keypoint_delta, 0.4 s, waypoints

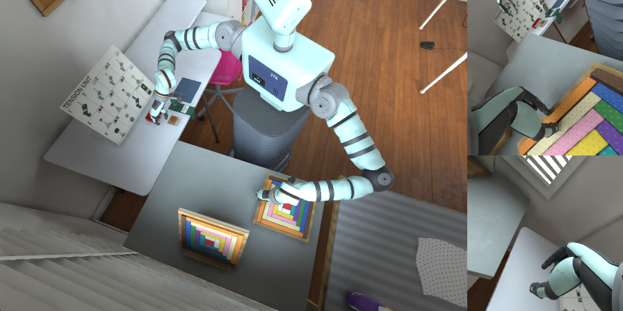R -329 808 536, 0 100 1, -70 1 -71, 18, tips 12 18 105, 12 61 106, 6 36 62. L 134 911 196, 15 98 -11, 95 -18 -27, 9, tips 13 -25 104, 14 -56 105, 6 -38 53. Base. Camera 940, 0 91 41, 100 0 0

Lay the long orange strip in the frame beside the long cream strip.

R500500500t500499500i500500500m500500500 L500488500510499498492502503t499507500i499495500m500501508 B500500500
